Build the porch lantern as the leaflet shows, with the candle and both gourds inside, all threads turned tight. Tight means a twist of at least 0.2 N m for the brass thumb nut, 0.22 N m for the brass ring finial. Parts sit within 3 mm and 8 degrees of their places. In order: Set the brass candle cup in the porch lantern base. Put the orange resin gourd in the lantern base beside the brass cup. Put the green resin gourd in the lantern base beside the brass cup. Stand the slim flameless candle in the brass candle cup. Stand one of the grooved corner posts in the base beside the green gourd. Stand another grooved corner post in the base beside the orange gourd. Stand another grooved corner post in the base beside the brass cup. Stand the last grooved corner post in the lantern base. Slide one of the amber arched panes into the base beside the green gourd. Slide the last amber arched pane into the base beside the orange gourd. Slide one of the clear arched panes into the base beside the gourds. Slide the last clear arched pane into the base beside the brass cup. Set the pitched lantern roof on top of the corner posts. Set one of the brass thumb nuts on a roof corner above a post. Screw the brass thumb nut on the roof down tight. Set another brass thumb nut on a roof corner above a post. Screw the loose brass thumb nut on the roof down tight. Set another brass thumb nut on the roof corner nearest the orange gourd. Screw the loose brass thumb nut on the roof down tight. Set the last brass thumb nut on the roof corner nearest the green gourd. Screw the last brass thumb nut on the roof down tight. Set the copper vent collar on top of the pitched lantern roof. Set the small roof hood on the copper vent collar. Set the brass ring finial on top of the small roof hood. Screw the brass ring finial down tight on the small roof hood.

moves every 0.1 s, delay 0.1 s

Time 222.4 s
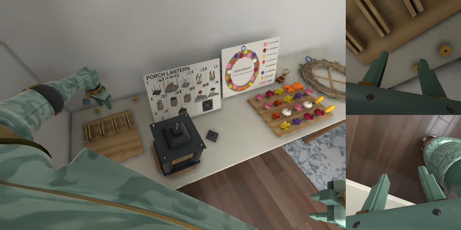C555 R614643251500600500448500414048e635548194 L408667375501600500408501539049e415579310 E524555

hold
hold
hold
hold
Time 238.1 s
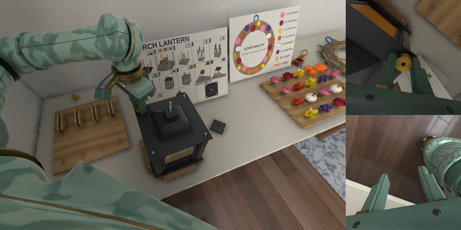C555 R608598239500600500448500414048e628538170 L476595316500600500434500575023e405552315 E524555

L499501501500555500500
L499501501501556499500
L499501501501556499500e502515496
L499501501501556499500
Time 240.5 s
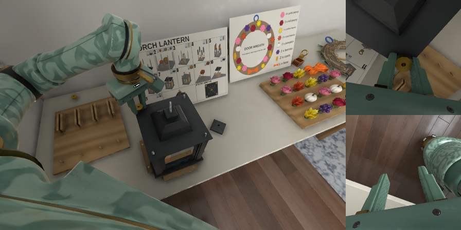C555 R608598239500600500448500414048e628538170 L475595316499600500424499435023e409567312 E524555

hold
hold
L501500499500498500500
L500500499500486500500
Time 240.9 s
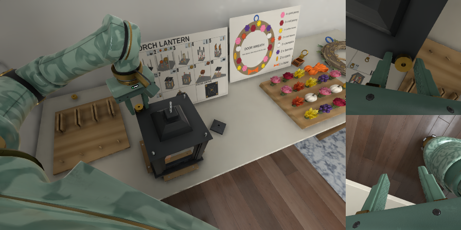C555 R608597239500600500448500414048e628538170 L475596316499600500415500447036e409568312 E524555

L500499500500471500500e498495501
L500499500500458500500
L500500500500450501500
L500500500500446501500
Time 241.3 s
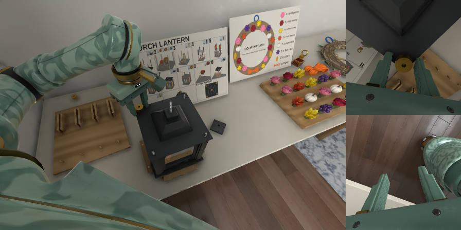C555 R608597239500600500448500414048e628538170 L476596316500600500440500420036e408566312 E524555

L500499500500446500500
L500499500500445500500e495489501
L500499500500445500500
L500500500500445501500
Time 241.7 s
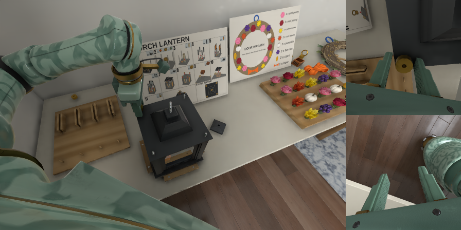C555 R608598239500600500448500414048e628538170 L476596316500600500514500401036e406560313 E524555

L500500500500445501500
L500499500500446500500
L500499500500446500500
L500499499499446500500
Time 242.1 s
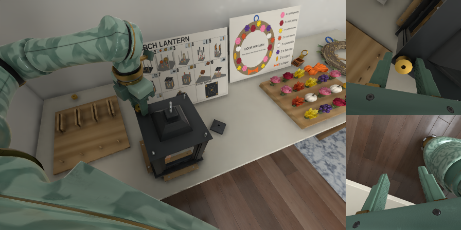C555 R608598239500600500448500414048e628538170 L476596317500600500581500441036e405555314 E524555

L500500500499445501500
L499500500500445501500
L499499500500445501500e499494501
L500499499500446500500
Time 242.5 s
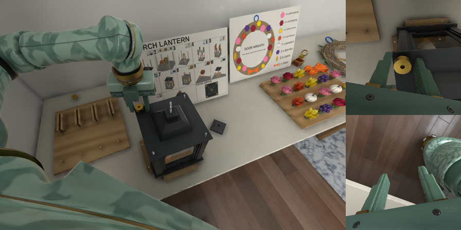C555 R608598239500600500448500414048e628538170 L476596316500600500599500516036e404550315 E524555

L500500500500446501500
L500500500500446501500
L500499500499446500500
L500499499499445500500
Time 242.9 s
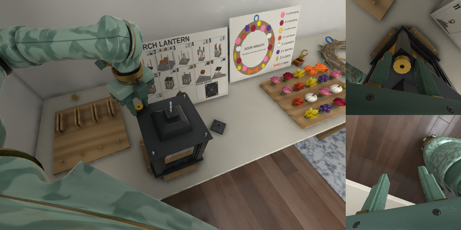C555 R608597239500600500448500414048e628538170 L476596316500600501566500575036e404547315 E524555

L499500499500445501500
L500500500500446501500
L500499500500446500500
L500499500500445500500
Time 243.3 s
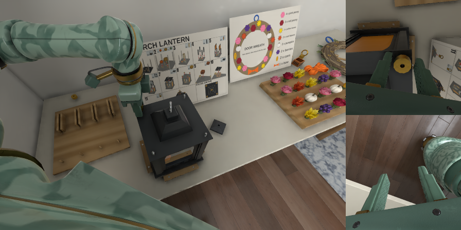C555 R608597239500600500448500414048e628538170 L476596316500600501483499599036e404543316 E524555

L499500499499445501500
L500500499499445501500
L500499500500448500500
L500499500500458500500
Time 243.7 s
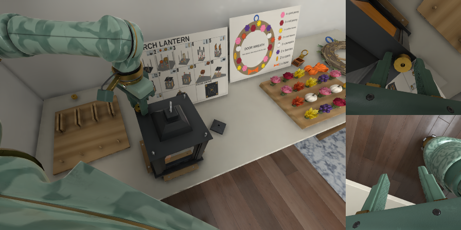C555 R608597239500600500448500414048e628538170 L476596316499600500418499557036e404540316 E524555

L499500499500470500500
L500500500500484500500
hold
hold
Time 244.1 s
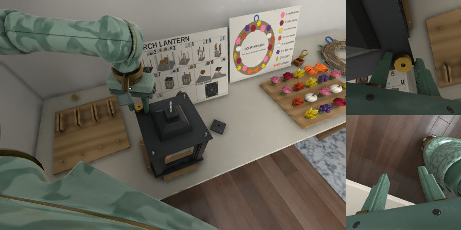C555 R608597239500600500448500414048e628538170 L476596316500600500401499515036e404538316 E524555

hold
L500499499500500500483
L500498498500502500500
L500498498500515500500
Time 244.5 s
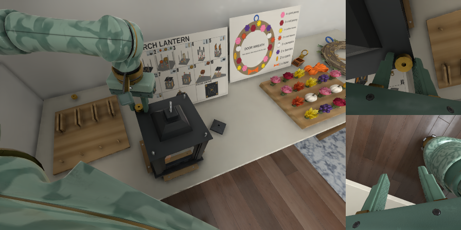C555 R608597239500600500448500414048e628538170 L476596316500600500401500513023e404538316 E524555

L500498498500529500500
L500498498500542500494
L499499498500551499500
L499499499500555499500
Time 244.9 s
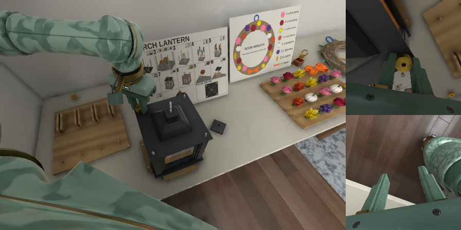C555 R608597239500600500448500414048e628538170 L476595316499600500408499540023e404539316 E524555

L499499499500555499500
L499499499500555500500
L499499499500555500500
L499499499500555499500
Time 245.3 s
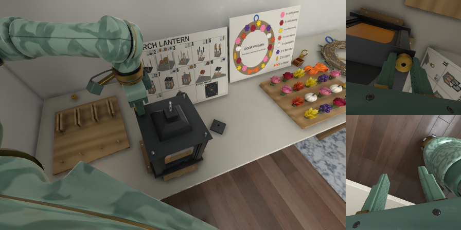C555 R608597239500600500448500414048e628538170 L476596316500600500462500593023e404542316 E524555

L498499500500555499500
L498499500500555499500
L499499501501555499500e500511498
L499499501501555499500
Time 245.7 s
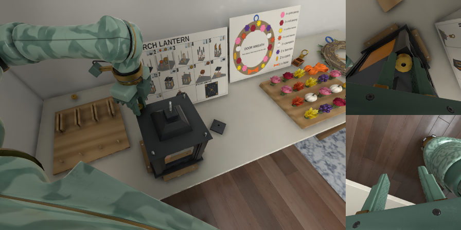C555 R608597239500600500448500414048e628538170 L476596316500600500549500587023e404546315 E524555

L499499501501555499500
L499499501501555499500
L499499501501556499500
L500499502501555499500
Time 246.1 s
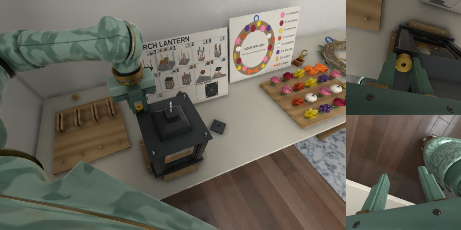C555 R608598240500600500448500414048e628538170 L476596316500600499596500527023e404550315 E524555

L500499502501555498500
L500499502501555498500e500514497
L501499501501555498500
L501499501500555498500
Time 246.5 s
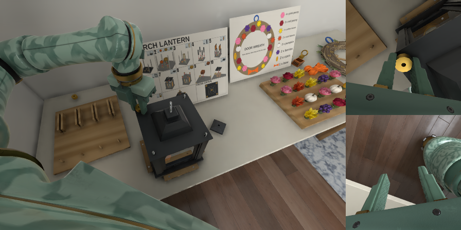C555 R608598240500600500448500414048e628538170 L476596316500600499591500458023e405554314 E524555

L501499501500555498500
L501499501500555498500
L501499500500555498500
L502499500500555498500e505517497
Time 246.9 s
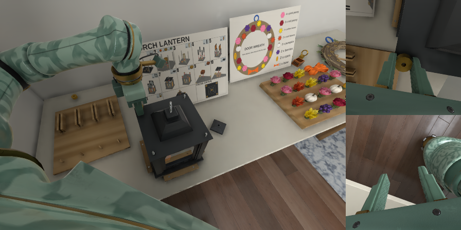C555 R608597239500600500448500414048e628538170 L475596316499600499525500403023e406559314 E524555

L502499500500555499500
L502499499500555499500
L501499499500553498500
L501499499500543498500
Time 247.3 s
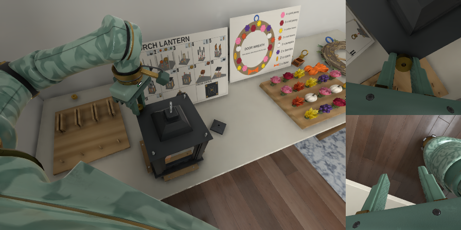C555 R608597239500600500448500414048e628538170 L475596316499600500448499414023e408565313 E524555

L501499498500530499513e505512497
L501499498500516500500
hold
hold
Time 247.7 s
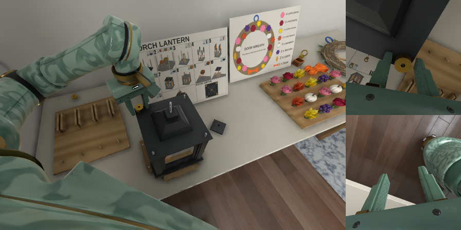C555 R608598240500600500448500414048e628538170 L476596316499600500415499447036e410569312 E524555

L500500500500498499500
L500500500500486500500
L499500500500471500500
L500499500500458500500
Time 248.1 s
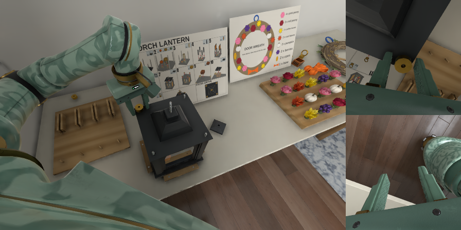C555 R608598239500600500448500414048e628538170 L476596316500600500419500441036e409569312 E524555

L500499499500450501500
L500499500500447501500
L500500500500446500500e495489502
L500500500500445500500
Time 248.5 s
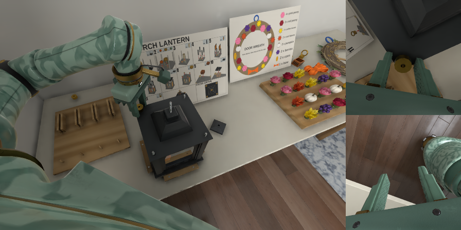C555 R608598239500600500448500414048e628538170 L476596316499600500474500403036e407563313 E524555

L500499499499445500500
L500499500500446500500
L500499500500447501500
L500499500500446501500
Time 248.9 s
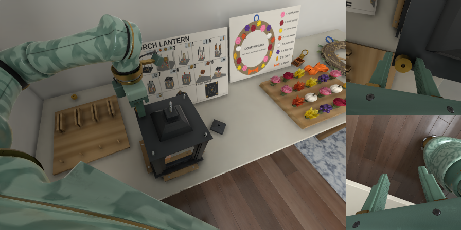C555 R608597239500600500448500414048e628538170 L476596316500600500550500414036e405557314 E524555

L500499500500445500500
L499500500500446500500e497494499
L499500499499446500500
L500500500499445501500
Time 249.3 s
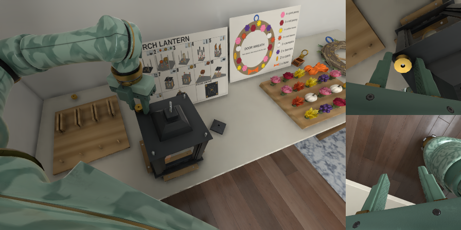C555 R608597239500600500448500414048e628538170 L476596316501600500597499475036e404553314 E524555

L500499500500446501500
L500499500500446501500
L500499499500446501500
L500500499500446501500
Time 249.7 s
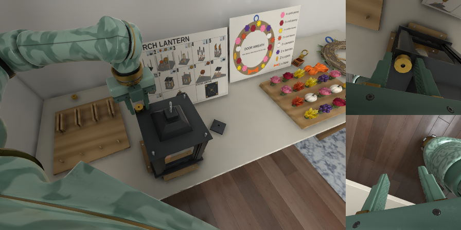C555 R608598239500600500448500414048e628538170 L476596316500600500586500551036e404549315 E524555

L500500500500446500500
L500499500499445500500
L500499500499446500500
L499499500500446501500
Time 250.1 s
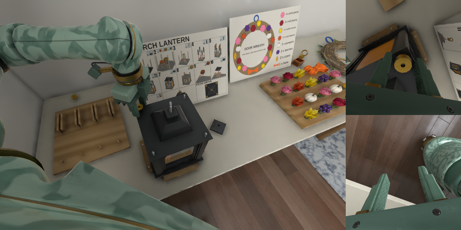C555 R608598239500600500448500414048e628538170 L476596316500600500524500597036e404545315 E524555

L499500500500446501500
L500500499500446501500
L500500499499445500500
L500499500500446500500
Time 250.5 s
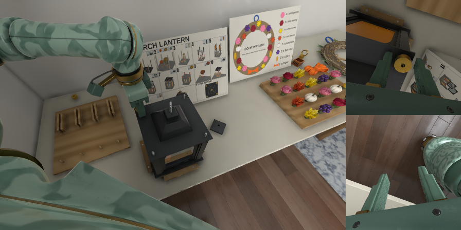C555 R608598239500600500448500414048e628538170 L476596316499600501448499586036e404542316 E524555

L500499500500447500500
L500499499500458500500
L500500499499471500500
L499500500500484500500
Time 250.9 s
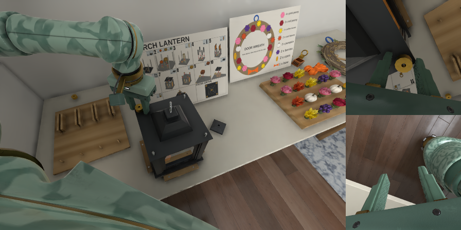C555 R608598239500600500448500414048e628538170 L476596316500600500407500536036e404539316 E524555

hold
hold
hold
L500499500500501500483
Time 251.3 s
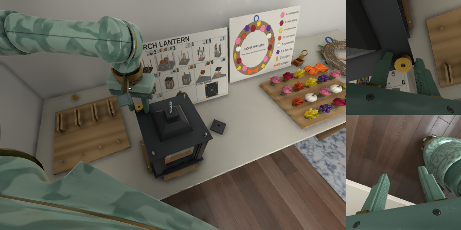C555 R608598239500600500448500414048e628538170 L476596316500600500401500517036e404538316 E524555

hold
L501499500500500500500
hold
L500499500500508500500
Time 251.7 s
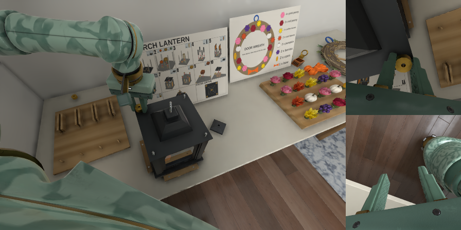C555 R608598239500600500448500414048e628538170 L476596316500600500401500517024e404538316 E524555

L500499500500521500494
L500499500500535500500
L500499500500546500500
L500499500500553499500
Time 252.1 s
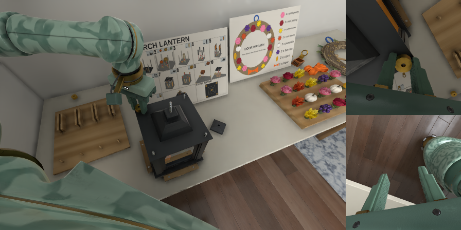C555 R608598239500600500448500414048e628538170 L476596316499600500414499551023e404539316 E524555

L500499500500554499500
L500499500500555499500
L500499500500555499500
L500499500500555499500
